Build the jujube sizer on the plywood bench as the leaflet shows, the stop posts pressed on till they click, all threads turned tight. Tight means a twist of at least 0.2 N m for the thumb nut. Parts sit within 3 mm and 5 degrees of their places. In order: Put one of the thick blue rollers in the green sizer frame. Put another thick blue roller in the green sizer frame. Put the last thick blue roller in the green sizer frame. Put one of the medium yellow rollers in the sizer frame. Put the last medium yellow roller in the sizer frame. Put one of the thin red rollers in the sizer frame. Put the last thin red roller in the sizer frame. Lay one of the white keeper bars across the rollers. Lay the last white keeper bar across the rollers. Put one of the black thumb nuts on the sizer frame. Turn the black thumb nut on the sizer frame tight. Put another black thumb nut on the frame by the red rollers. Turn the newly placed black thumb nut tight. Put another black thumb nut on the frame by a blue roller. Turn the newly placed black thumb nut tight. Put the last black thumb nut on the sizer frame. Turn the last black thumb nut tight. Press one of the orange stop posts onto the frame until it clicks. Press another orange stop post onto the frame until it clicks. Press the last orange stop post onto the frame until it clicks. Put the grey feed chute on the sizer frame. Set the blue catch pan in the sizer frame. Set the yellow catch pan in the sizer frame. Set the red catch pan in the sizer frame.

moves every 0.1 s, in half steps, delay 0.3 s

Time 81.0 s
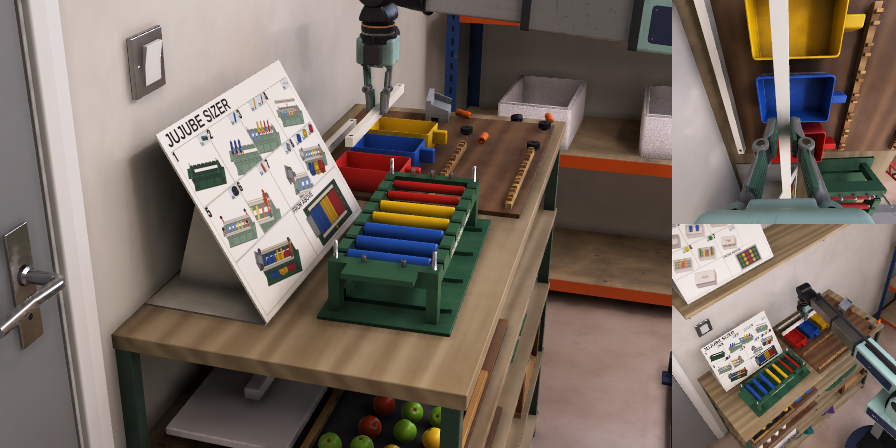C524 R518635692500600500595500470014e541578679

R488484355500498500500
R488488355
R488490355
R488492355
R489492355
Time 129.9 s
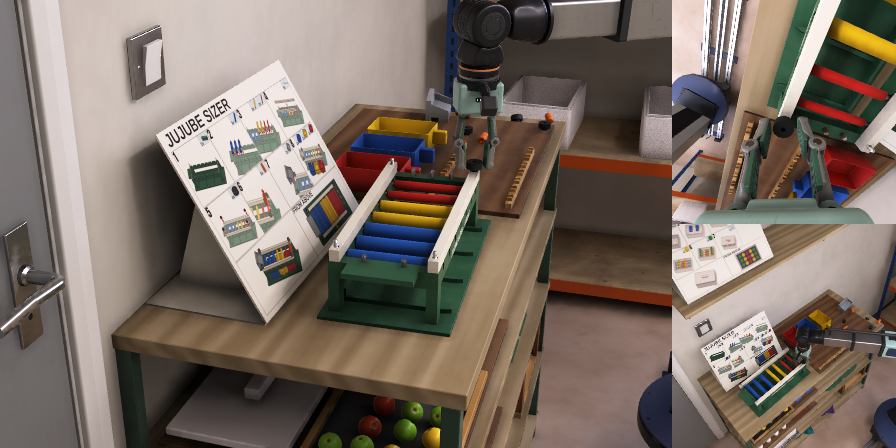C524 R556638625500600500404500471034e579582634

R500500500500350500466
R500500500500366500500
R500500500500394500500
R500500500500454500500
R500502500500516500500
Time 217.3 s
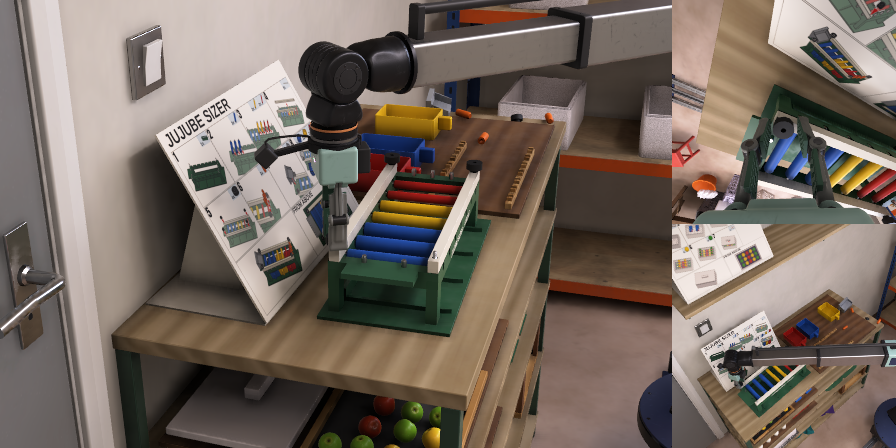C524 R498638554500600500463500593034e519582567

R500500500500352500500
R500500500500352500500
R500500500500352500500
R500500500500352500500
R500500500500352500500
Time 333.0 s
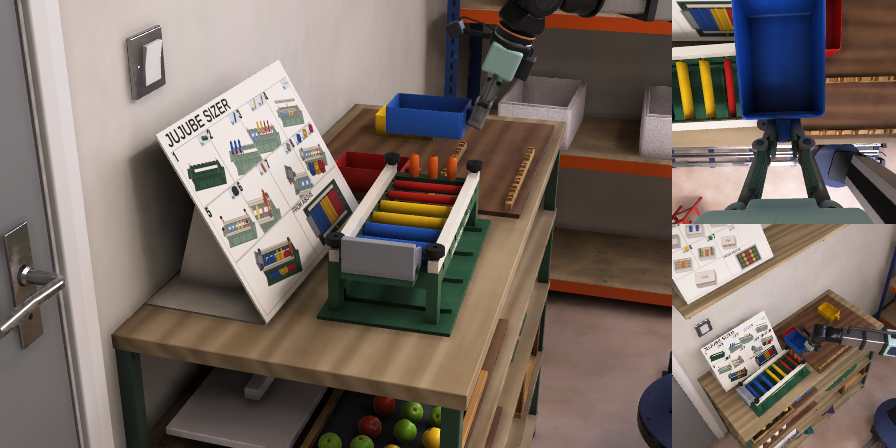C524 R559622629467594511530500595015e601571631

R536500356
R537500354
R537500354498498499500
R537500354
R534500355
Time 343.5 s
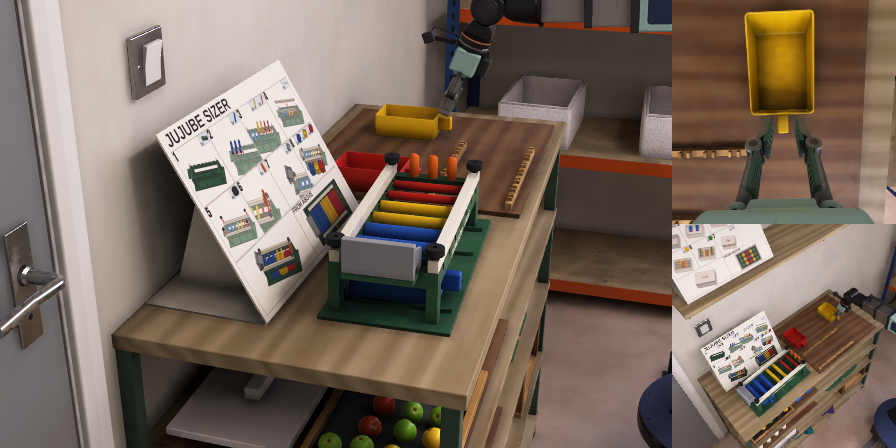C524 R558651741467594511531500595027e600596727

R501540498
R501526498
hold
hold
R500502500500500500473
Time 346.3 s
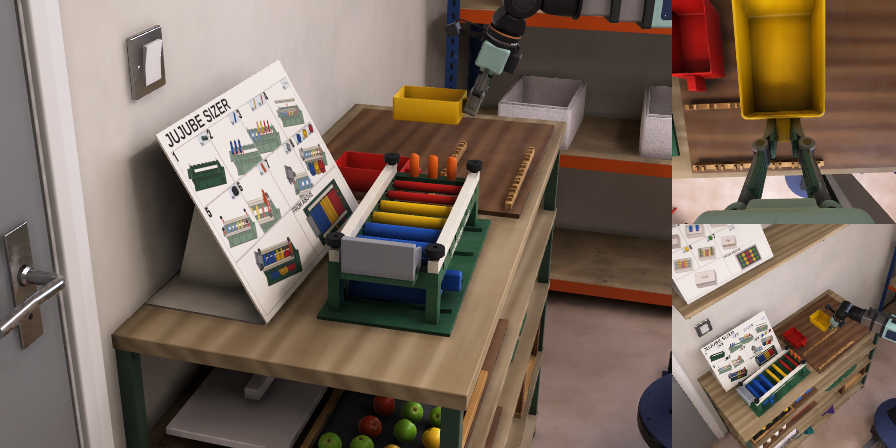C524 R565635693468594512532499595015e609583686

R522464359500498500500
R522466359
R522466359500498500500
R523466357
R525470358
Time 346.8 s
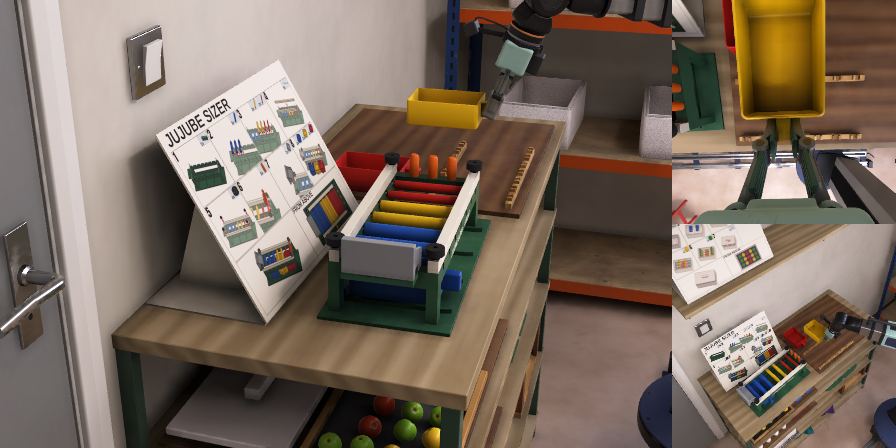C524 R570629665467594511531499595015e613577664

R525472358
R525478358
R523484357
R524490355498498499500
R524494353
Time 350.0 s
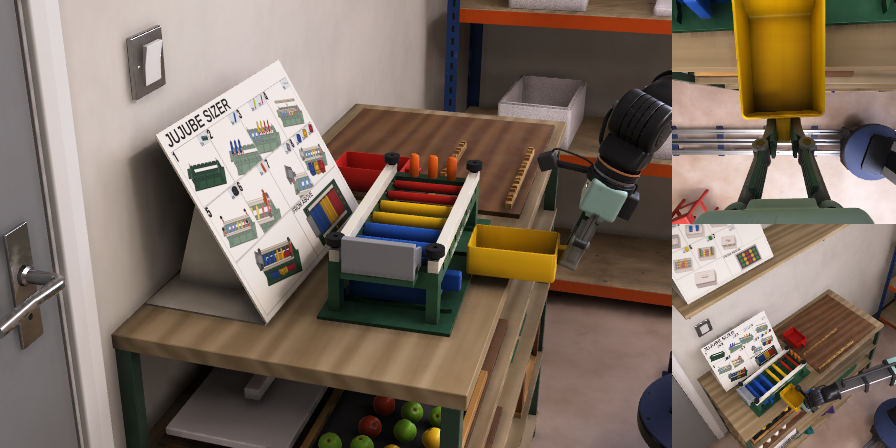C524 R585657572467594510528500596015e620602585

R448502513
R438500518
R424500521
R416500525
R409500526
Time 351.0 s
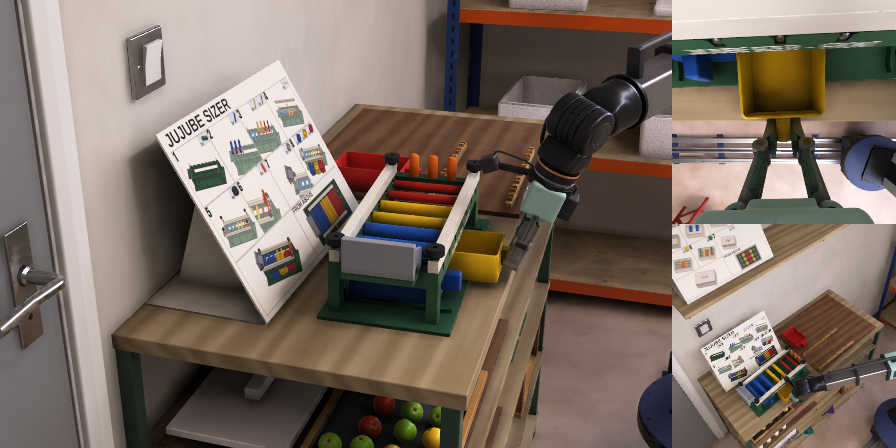C524 R562659579468594509528500596015e598603590

R461502513
R474504507
hold
R493502502
hold
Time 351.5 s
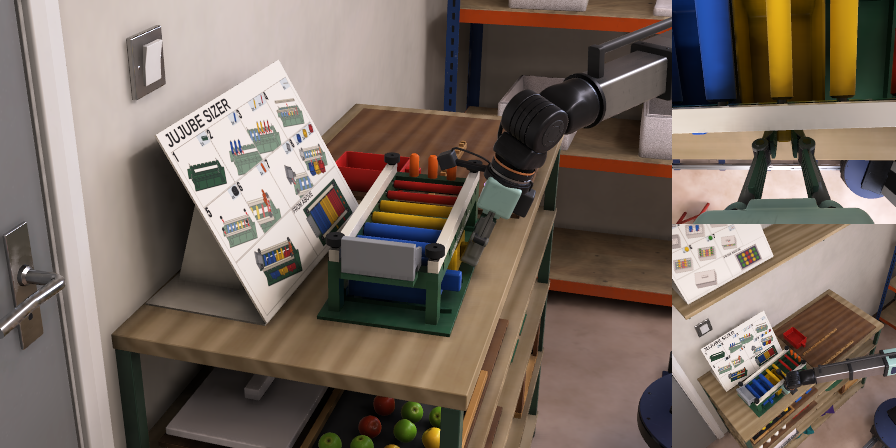C524 R549660583467594510528500596015e587604592

hold
hold
R500500500500500500512
hold
hold
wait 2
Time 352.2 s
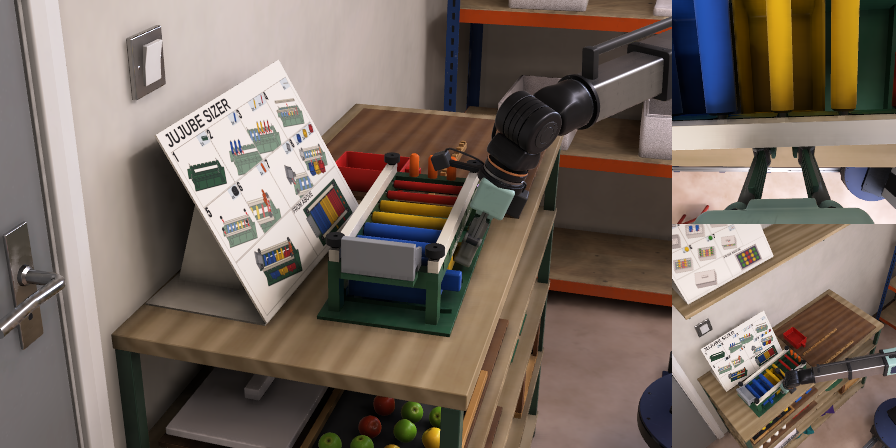C524 R548660583467594510528500596017e587604592

hold
R507494498
R514488497
R526474493
R533458491
R531432490
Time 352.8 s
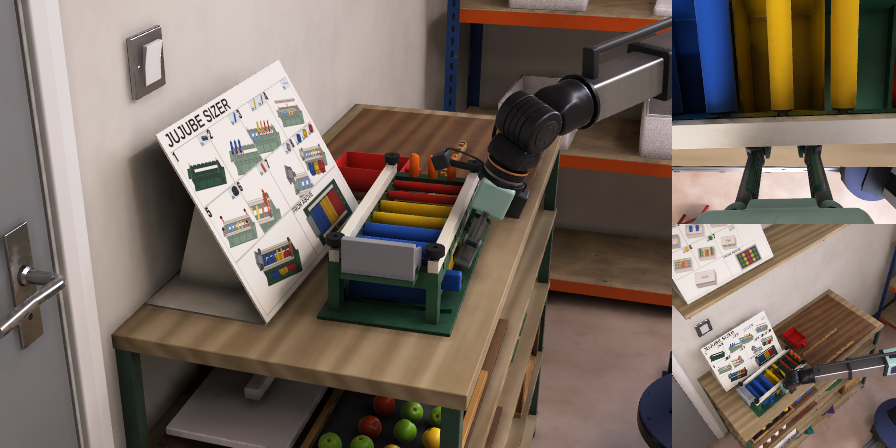C524 R549659583467594510528500596027e588603592

R524408492
R513386499
R505378508
R497386525
R490402543
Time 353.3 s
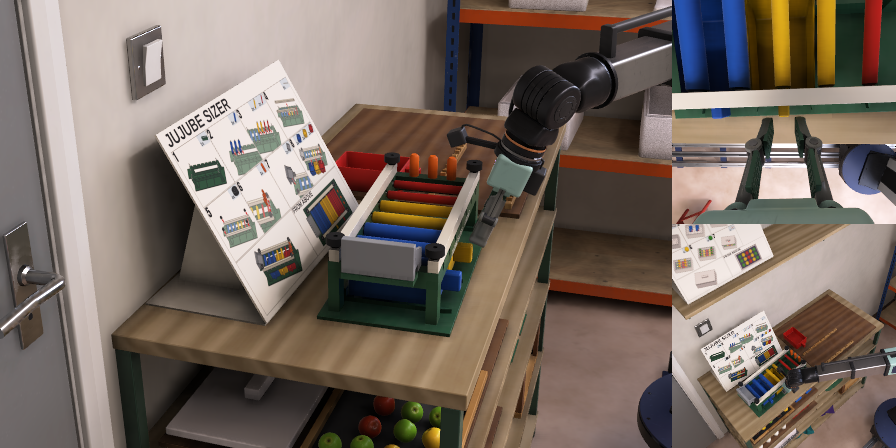C524 R554646581467594510528500596027e592592591

R483430570
R478454594
R472476617500502500500
R469488629
R468496638
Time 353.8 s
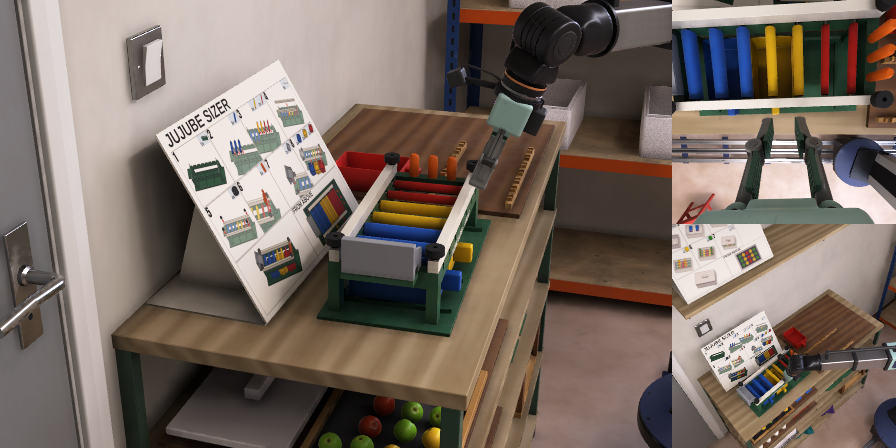C524 R552628591467594510528500596027e591576600

R468498639500502500500
R467500641
R467500641
R468504639502502501500
R468510638
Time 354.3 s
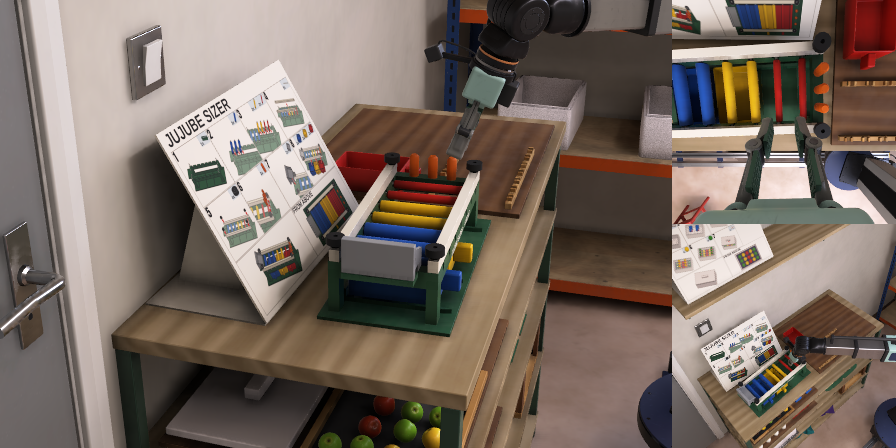C524 R546626617467594509529501596027e587575622

R470524632502502501500
R470538628
R473556620500502500500
R474570612
R479576599500502500500
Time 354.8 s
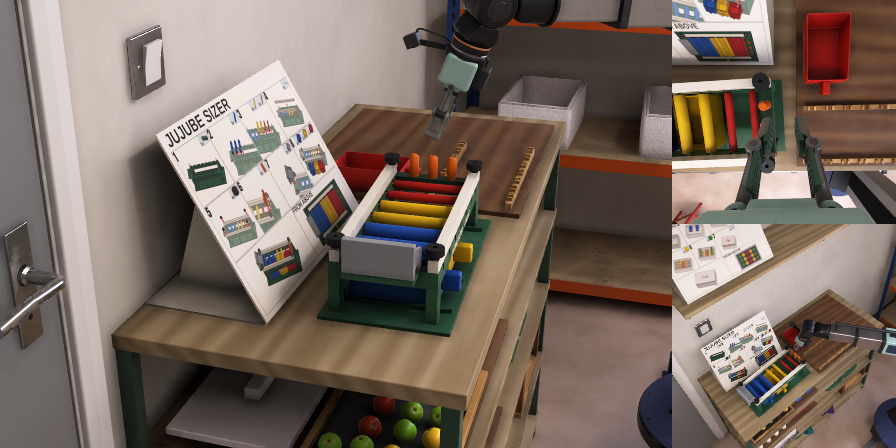C524 R540629643467594510530500595027e582577645

R482576583
R487566559502502501500
R492558538
R496544518
R499534508
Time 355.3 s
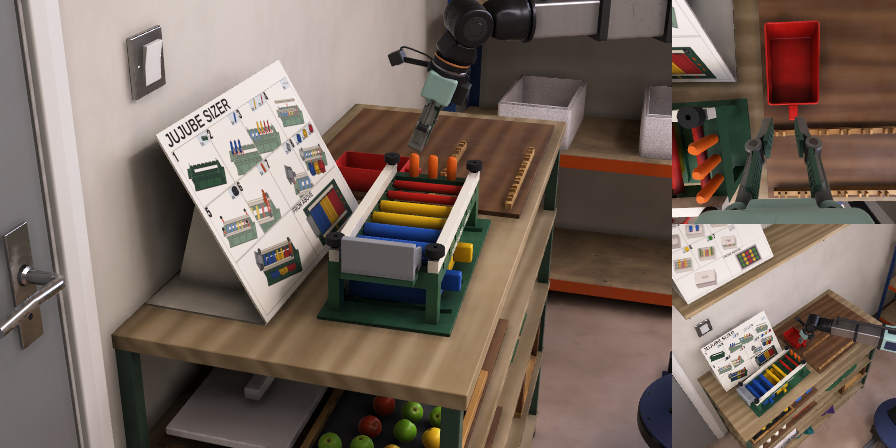C524 R535643662468594510531500595027e578589661

R499522502
hold
hold
hold
hold
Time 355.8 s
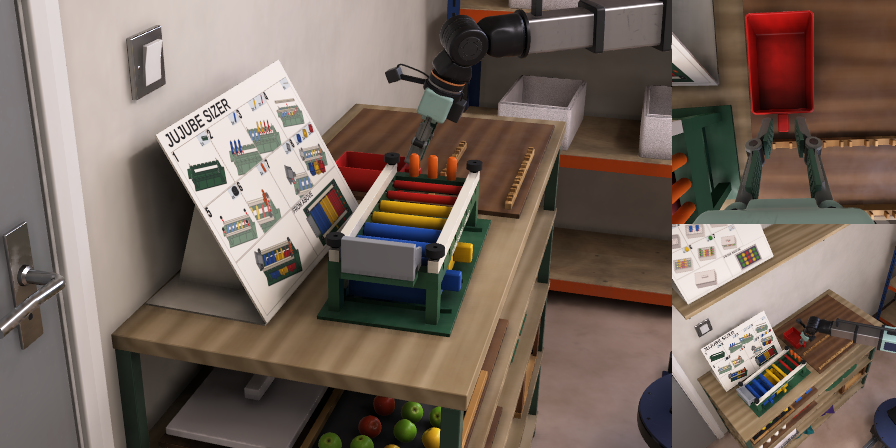C524 R535650664467594511532500595027e578595663

R500510500
R500520500
R498536499
R499544497
R499544497
R501538498
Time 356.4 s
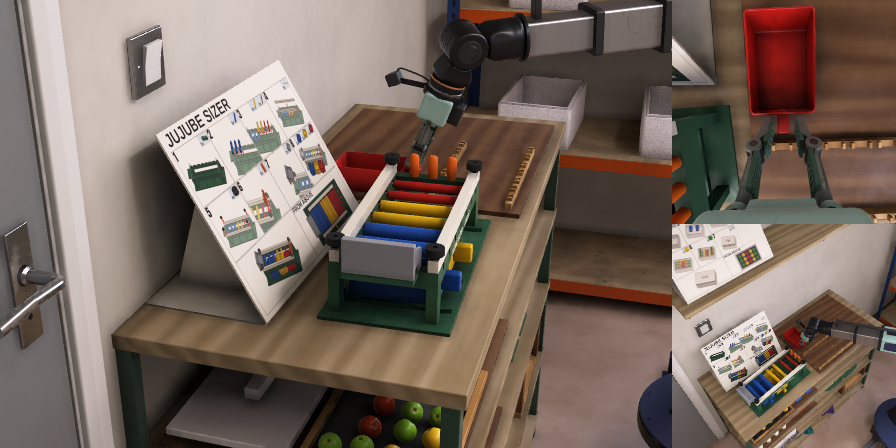C524 R535652664467594511532500595027e578597662

R500526500
hold
hold
R500502500500500500472
hold
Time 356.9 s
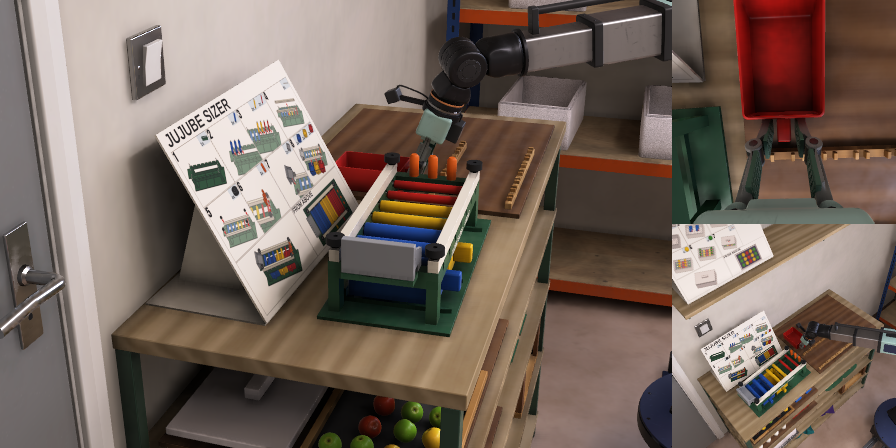C524 R535659664467594511532500595027e578603662

hold
hold
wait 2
R500480500
R503456499
R508422490
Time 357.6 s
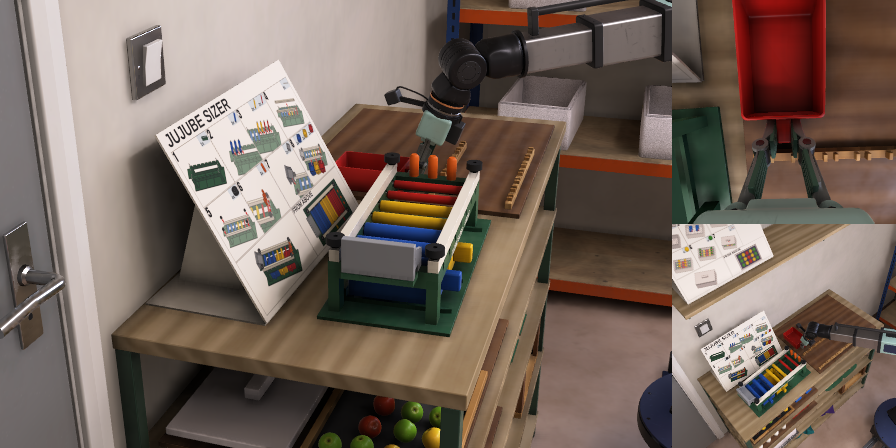C524 R535659664467594511532500595015e578603662

R519398477
R535390457
R550390440
R561396427
R568402421500498500500
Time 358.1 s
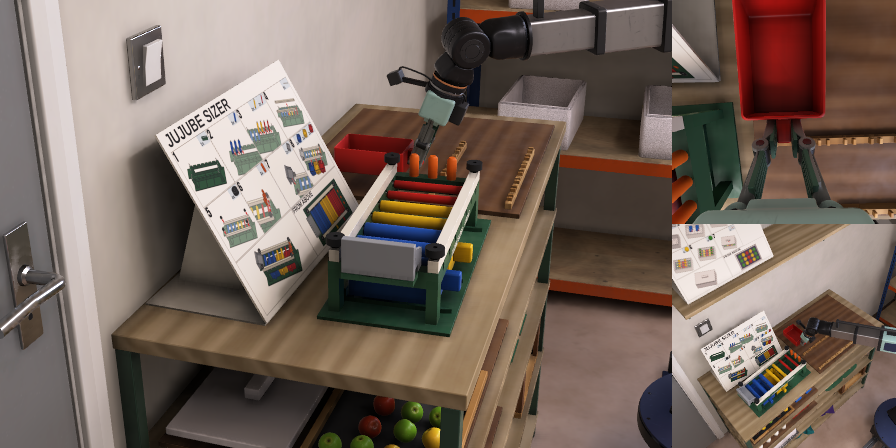C524 R537646661468594511532500595015e580591660

R572412416
R575426413
R579444408500498500500
R582460400
R587476396
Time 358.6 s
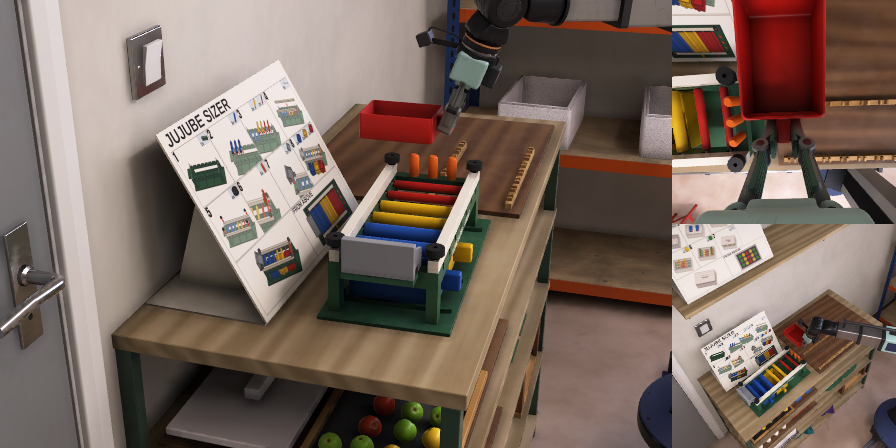C524 R550627646468594511531500595015e592576647

R589488392
R591496391498498499500
R592500389
R595500388
R594500390500498500500
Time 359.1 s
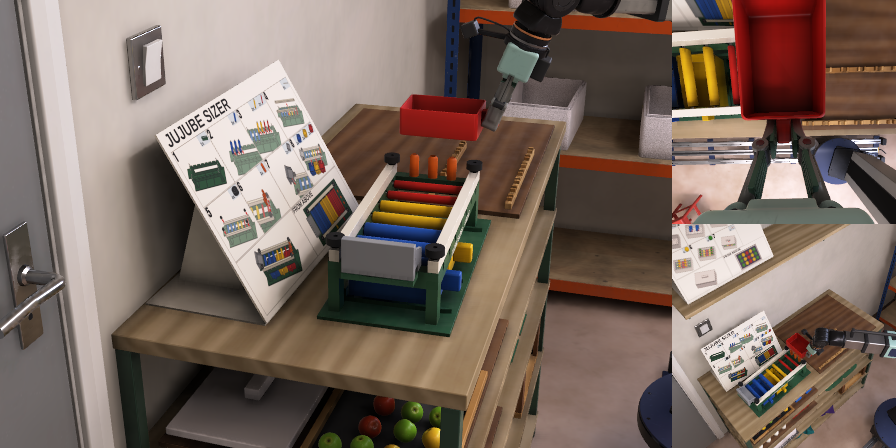C524 R567622626467594511530499595015e607571631

R590508395
R580520404
R566546420498498499500
R553570438
R535596457
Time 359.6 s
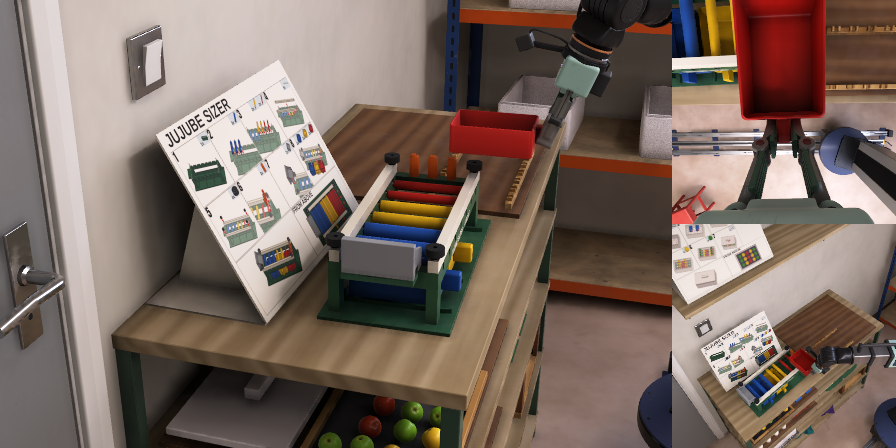C524 R586623603467594511529499596015e623572614

R522612474
R512614485
R507606492
R506588496
R503570497
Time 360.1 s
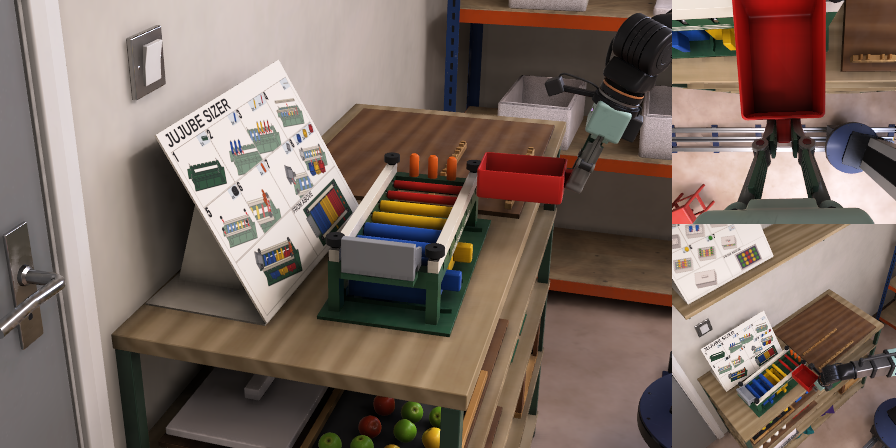C524 R591640596468594510529500596015e628587607

R503552499
R500538500
R502524501
hold
R500504500
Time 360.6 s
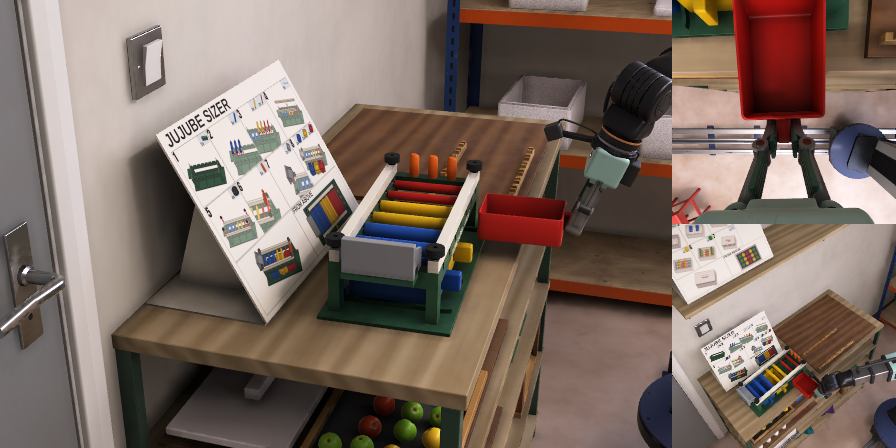C524 R592654595468594509528500596015e629598607

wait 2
R498506499501500503500
R497512501
R491518501
R483518505
R474512507
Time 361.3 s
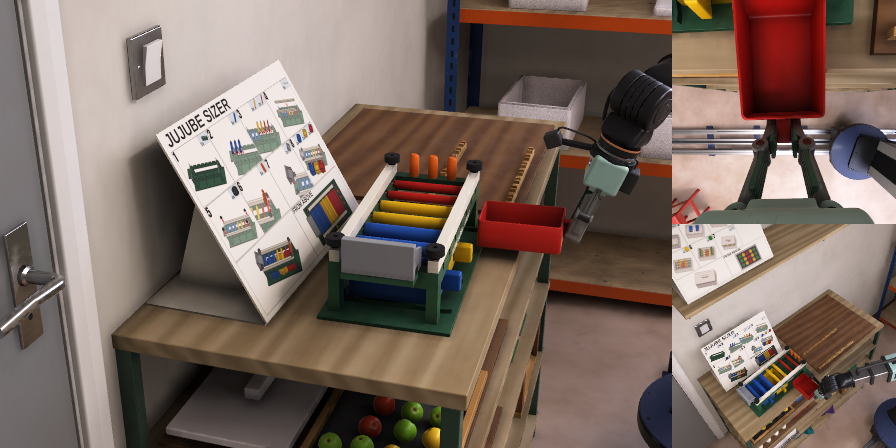C524 R592657595467594510529500596015e629601606

R462506511
R450502515
R435500519
R423500523
R414500524
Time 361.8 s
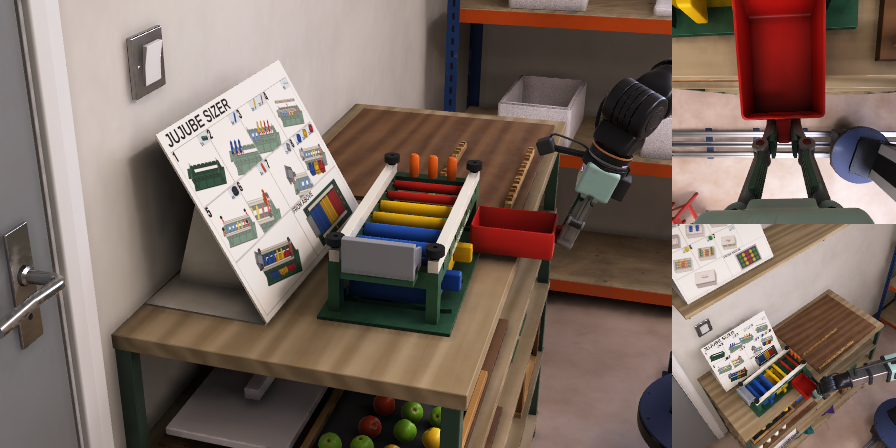C524 R588659596467594510528500596015e624603607

R407500527501500503500
R404500529
R407498527
R414498526
R428498521
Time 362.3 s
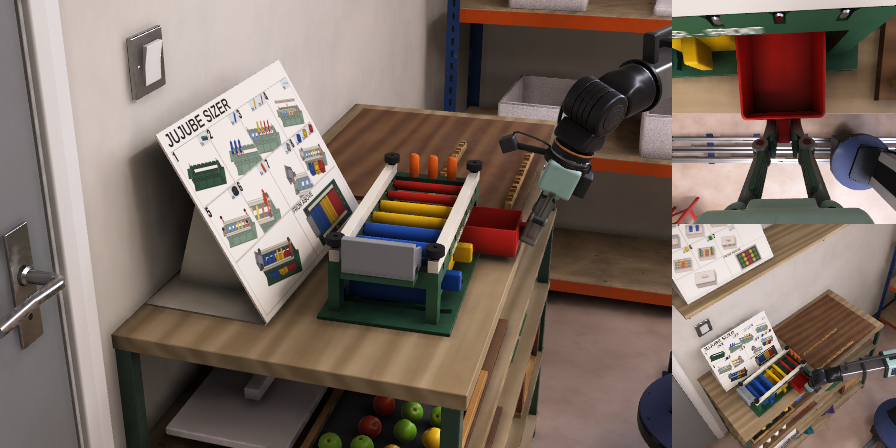C524 R572659601467594510528500596015e609603610

R444500518
R461502513
R473504509
hold
hold
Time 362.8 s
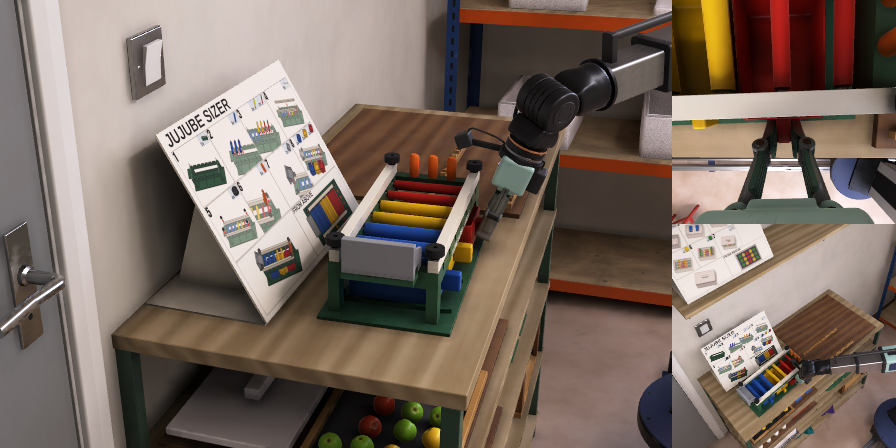C524 R557659605466594510529500596015e597603613

hold
hold
R500500500500500500512
hold
hold
R500500500
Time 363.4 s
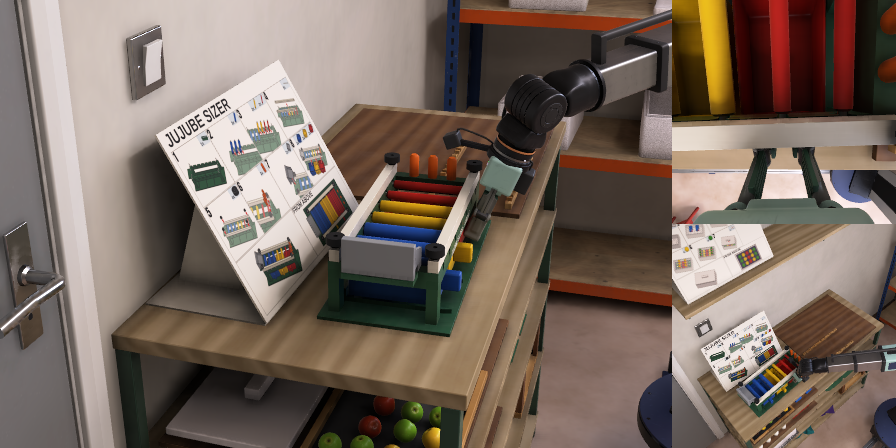C524 R555660606466594510528500596015e595604613

hold
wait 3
R505496498
R514488497
R526474493
R538460490500500500540
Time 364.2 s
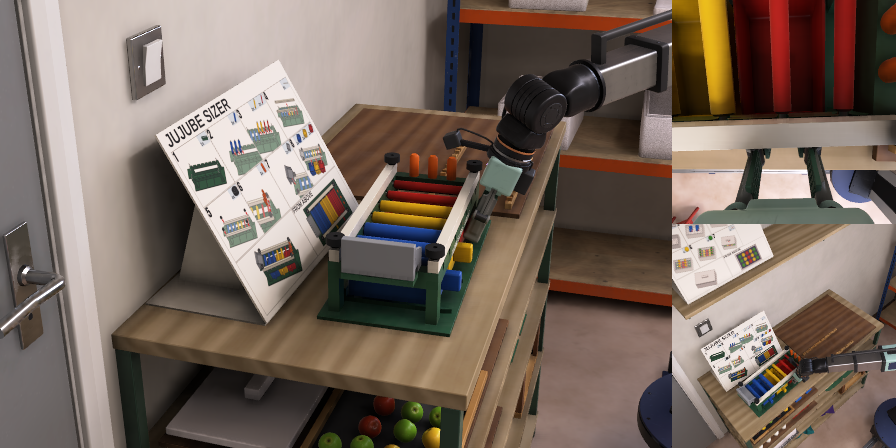C524 R555660606466594510528500596027e595604613

R545438487500500500540
R550418486500500500540
R550398485500500500540
R550384485500500500540
R549382484500500500528
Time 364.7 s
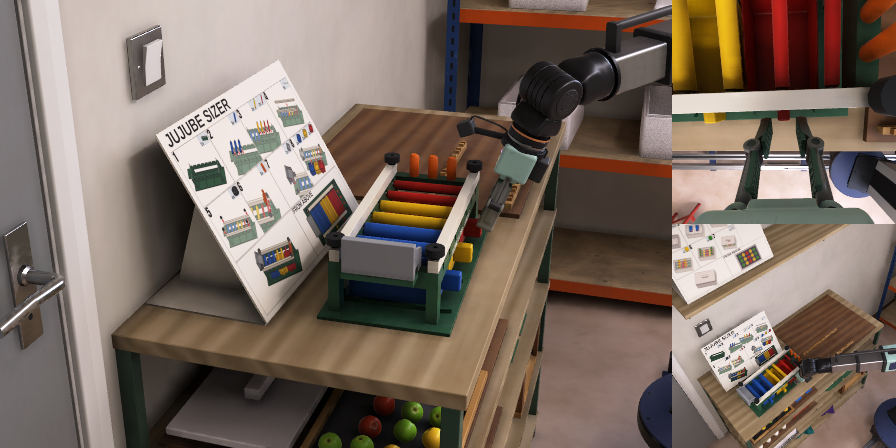C524 R561651604466594510529500596050e602596612

R545388487
R538410490
R528434493
R516462497
hold
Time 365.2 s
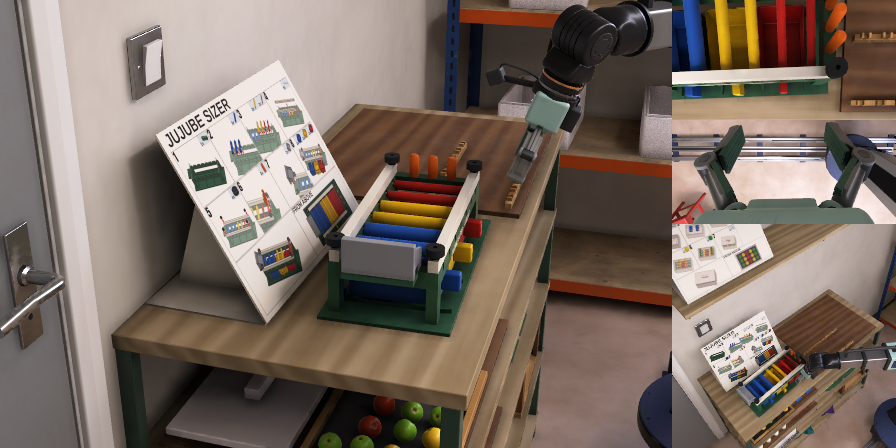C524 R571629601466594510528500596095e610578610

R503494499
hold
hold
hold
hold
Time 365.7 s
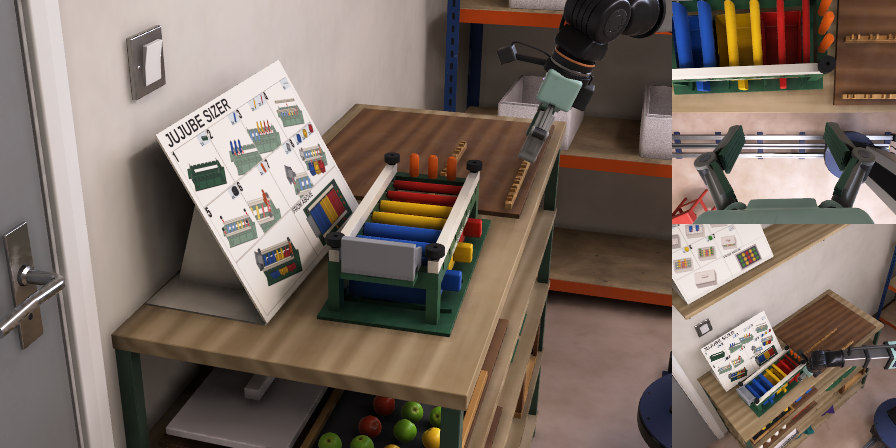C524 R573625601466594510528500596095e612574610

hold
hold
hold
hold
hold
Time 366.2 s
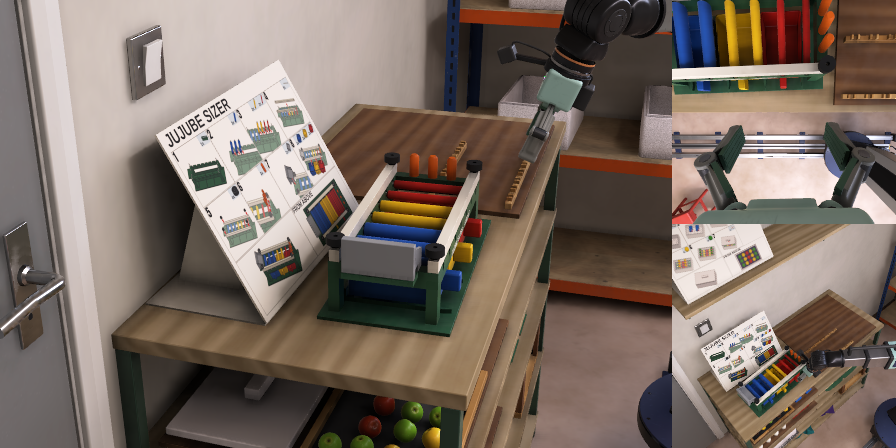C524 R573625601466594510528500596095e612574610

hold
hold
hold
hold
hold
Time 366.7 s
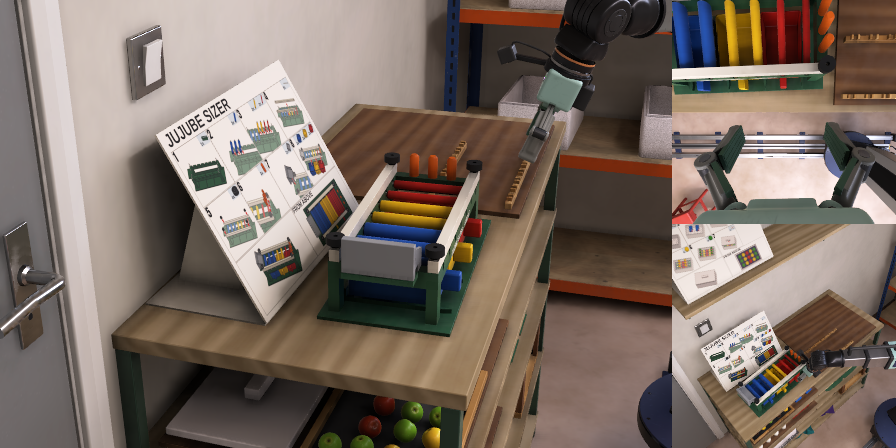C524 R573625601466594510528500596095e612574610

done
